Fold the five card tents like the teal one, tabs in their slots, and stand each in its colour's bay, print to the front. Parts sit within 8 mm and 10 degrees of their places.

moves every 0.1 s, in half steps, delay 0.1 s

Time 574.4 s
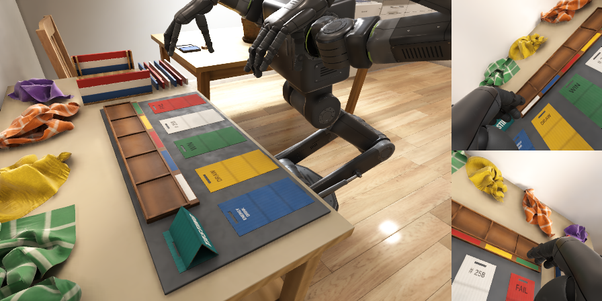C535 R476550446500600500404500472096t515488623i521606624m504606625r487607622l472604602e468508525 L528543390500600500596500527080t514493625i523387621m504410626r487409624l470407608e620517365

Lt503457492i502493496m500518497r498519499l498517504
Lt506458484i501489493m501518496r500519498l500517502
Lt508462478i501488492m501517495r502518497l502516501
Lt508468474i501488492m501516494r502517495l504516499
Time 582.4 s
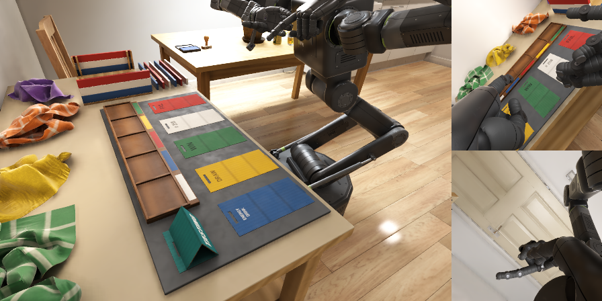C535 R525538456451497413587492451096t515488623i521606624m504606625r487607622l472604602e496532581 L552543429500600500598500521000t526417587i527357597m505460564r490462558l479462554e642517397

R441546520496550395500e497532493
R443558527496552401500e497534493
R448562534495552407500e497532495
R455566540496552413500e498530491
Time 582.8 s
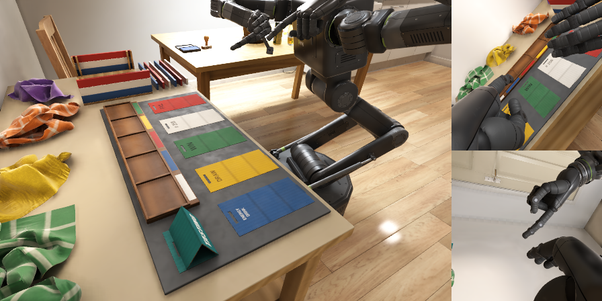C535 R512552462435540435536441428096t515488623i521606624m504606625r487607622l472604602e496538580 L552543429500600500598500521000t526417587i527357597m505460564r490462558l479462554e642517397

R460570547494552419500e499528494
R467570550493552427500e499526494
R474566554493550435500e501524494
R480564555495550444500e500522492
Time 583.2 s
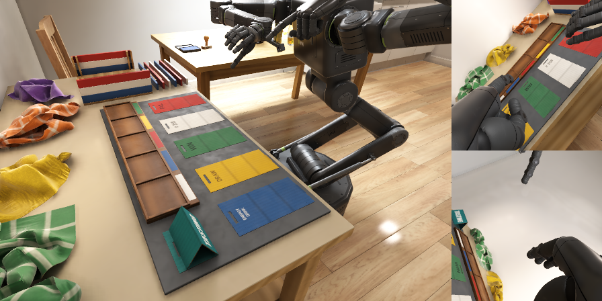C535 R506567472443568454479434428096t515488623i521606624m504606625r487607622l472604602e496544579 L552543429500600500598500521000t526417587i527357597m505460564r490462558l479462554e642517397

R484556556496548452500e500520492
R490552555496544458500e502520492
R493546552497540465500e501516494
R496540548498536471500e501514494
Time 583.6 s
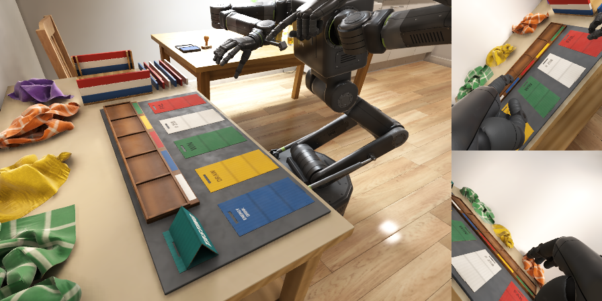C535 R504578483453582468442443441096t515488623i521606624m504606625r487607622l472604602e496548579 L552543429500600500598500521000t526417587i527357597m505460564r490462558l479462554e642517397

R499534545499534477500e500512492
R500526541500528482500e501512494
R501520533501522486500e501508494
R501516527500518490500e501508496
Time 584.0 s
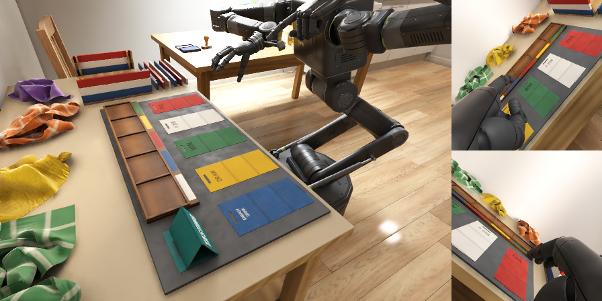C535 R505583490458587475427451453096t515488623i521606624m504606625r487607622l472604602e496550578 L552543429500600500598500521000t526417587i527357597m505460564r490462558l479462554e642517397

R500510518499514494500e501504494
R501506513501508496500
hold
hold
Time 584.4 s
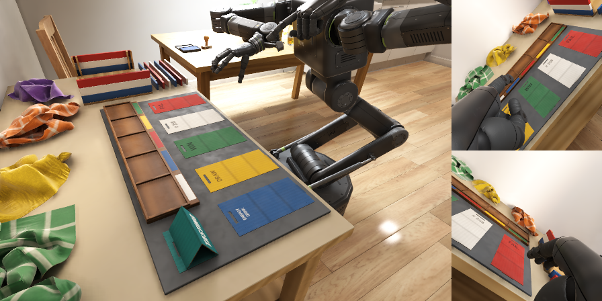C535 R505585493459588478423453457096t515488623i521606624m504606625r487607622l472604602e496551578 L552543429500600500598500521000t526417587i527357597m505460564r490462558l479462554e642517397

hold
hold
hold
R500496502
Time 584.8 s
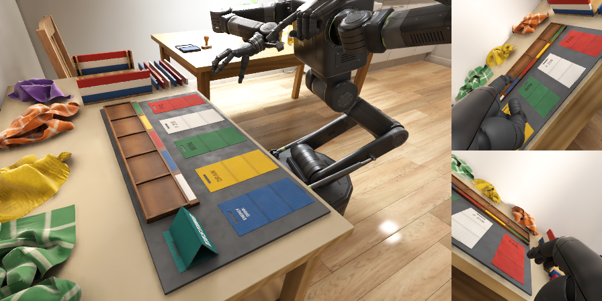C535 R505585493459588478423453457096t515488623i521606624m504606625r487607622l472604602e496551578 L552543429500600500598500521000t526417587i527357597m505460564r490462558l479462554e642517397

hold
R501496504
hold
hold
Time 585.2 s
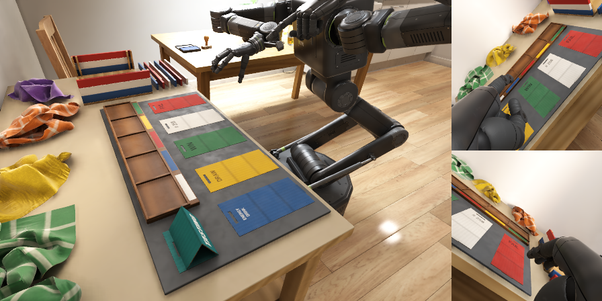C535 R505585493459588478423453457096t515488623i521606624m504606625r487607622l472604602e496551578 L552543429500600500598500521000t526417587i527357597m505460564r490462558l479462554e642517397

hold
R500502500t500505501i500495501m500494500r500494500l500496502 L487504505500502500500
R500504500t500511501i500489501m500489500r500489500l500492504 L470510508500504498500
R500508502t500511501i500488501m500488500r500488500l500492504 L449518510499508496500e425504460
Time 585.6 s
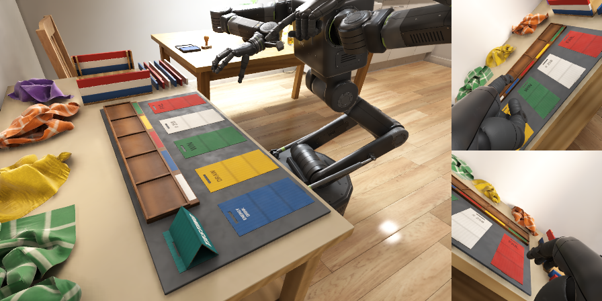C535 R505585493459588478423453457088t515495624i521597626m504599625r488599622l472599605e496551578 L549544429501600500598499519000t526417587i527357597m505460564r490462558l479462554e639516396

R500506502t500513500i500488500m500488500r500488500 L436522511499510494500e407504454
R500508502t500512500i500489500m500488500r500488500l501494503 L430526512499512494500e418482471
R500504502498500500500t500512500i500489500m500488500r500488500l501491503 L428526513499512494500e437444497
R504506503t500513500i500489500m500488500r500488500l500486502 L425528515499512496500e442424512
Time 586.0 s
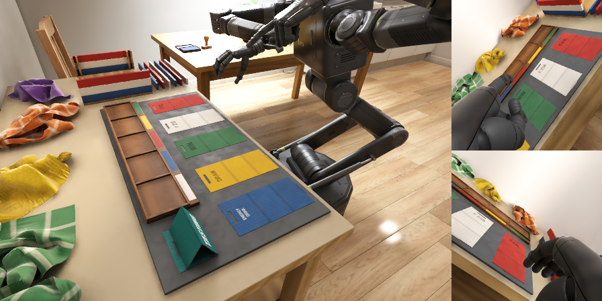C535 R504587492459588477423453457063t515508624i521585626m504586625r488586622l472592608e496552578 L537549431505600500599495512000t526417587i527357597m505460564r490462558l479462554e624511391

R503508505t500512500i500488500m500488500r500488500l500485501 L419530516499512496500
R502516502t500510500i500493500m500490500r500494500l500488500 L407534515499514494500
R500526502t500502500i500495500m500495500r500495500l500496500 L398540517500516492500
R500528502t500502500i500497500m500497500r500497500l500497500 L394542519501518494500
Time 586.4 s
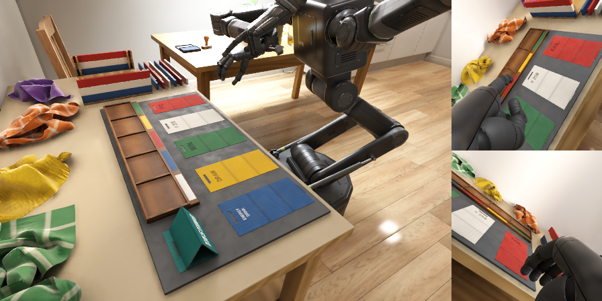C535 R505590493459588477423453457039t515520624i521575626m504573625r488576622l473576609e497554578 L520556434510599498599490503000t526417587i527357597m505460564r490462558l479462554e607495395

R502526502 L394542519501518494500
R504526501t501512498i500493499m500496499e502510498 L394540519499518494500
R502524500t500501500i500498500m500499500 L394540519499516494500
R502522502t499500500i500501500 L394538519499518494500e381516524
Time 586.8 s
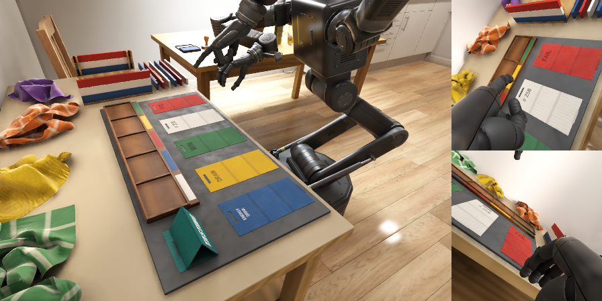C535 R504596493459588477423453457029t516526624i521569625m504571625r488573622l472575609e497557578 L499564437516599497598484491000t526417587i527357597m505460564r490462558l479462554e583490401

R502522502t499496501 L394540519499518494500e381548512
R502520502i500502500m500501500 L394540519499518494500e384572506
R502520500 L394540517499516494500e390574516
R502520502 L394540517499516494500e392574528
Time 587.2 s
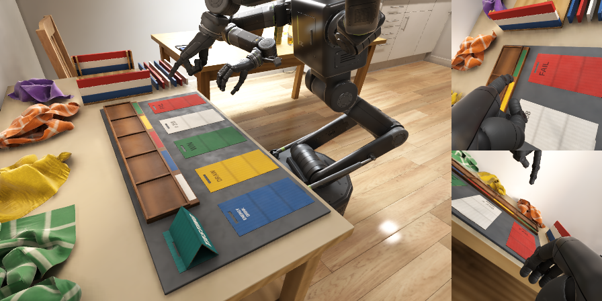C535 R505600493459588477423453457035t515522625i521572625m504572625r488573622l472575609e498560579 L478572440521598495596479480000t526417587i527357597m505460564r490462558l479462554e560501404

R502516502 L406540517499516494500e409562536
R502510502 L425542517499512496500e424560533
L442544514498510498500e441578520
R502502500 L457550509498508498500e454598507
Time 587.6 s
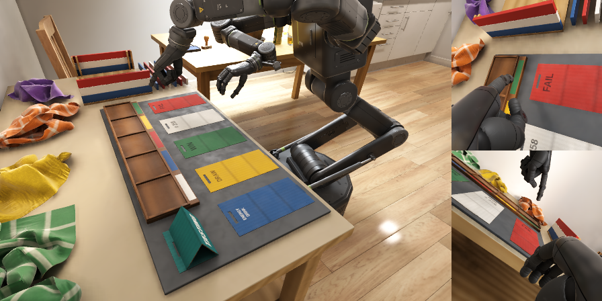C535 R505603493459588477423453458035t515522625i521572625m504572625r488573622l472575609e498561579 L461582443524597492592475471000t526417587i527357597m505460564r490462558l479462554e545514409

R502504500 L473566502e467592501
R500506500 L488568499e482566500
R502506502 L498552502e492540498
R502504502 L501530504
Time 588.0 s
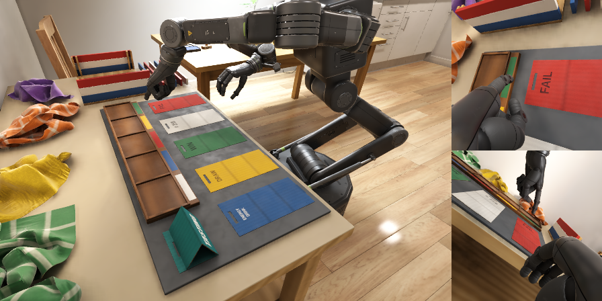C535 R504604493459588477423453457035t515522625i521572625m504572625r488573622l472575609e498562579 L459593443525596492592474470000t526417587i527357597m505460564r490462558l479462554e540528409

R502502502
L502502502
hold
hold
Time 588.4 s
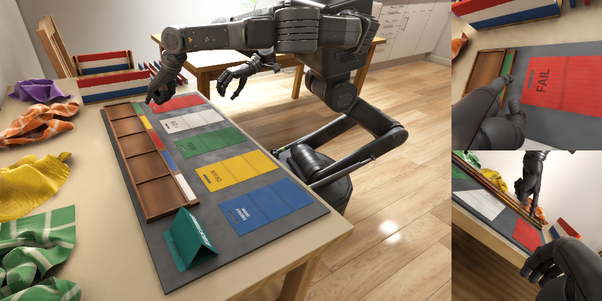C535 R504605493459588477423453457035t515522625i521572625m504572625r488573622l472575609e498562579 L459595443525597492592474470000t526417587i527357597m505460564r490462558l479462554e540529409

Rt500501500i500499500m500499500r500499500l500499500
hold
hold
hold
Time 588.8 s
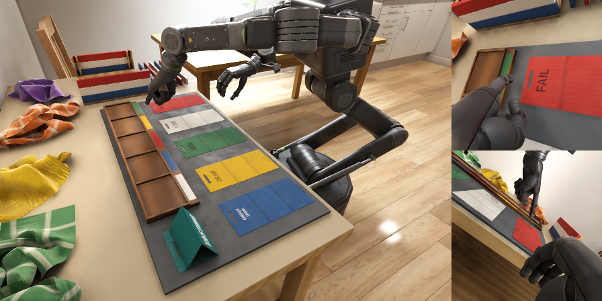C535 R504605493459588477423453457034t515523625i521571625m504571625r488572622l472574609e498562579 L459595443525597492592474470000t526417587i527357597m505460564r490462558l479462554e540529409

hold
hold
hold
hold
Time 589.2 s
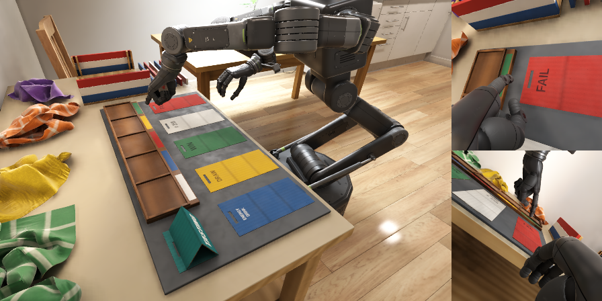C535 R504605493459588477423453457034t515523625i521571625m504571625r488572622l472574609e498562579 L459595443525597492592474470000t526417587i527357597m505460564r490462558l479462554e540529409

hold
R502520500 L502500502
R500538500
R502536502
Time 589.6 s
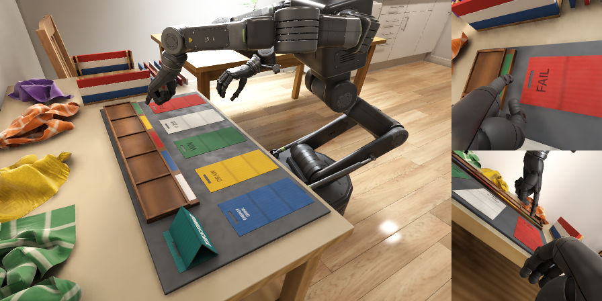C535 R504609493459588477423453457034t515523625i521571625m504571625r488572622l472574609e499565579 L459596443525597492592474470000t526417587i527357597m505460564r490462558l479462554e540529409

hold
hold
hold
L502498500
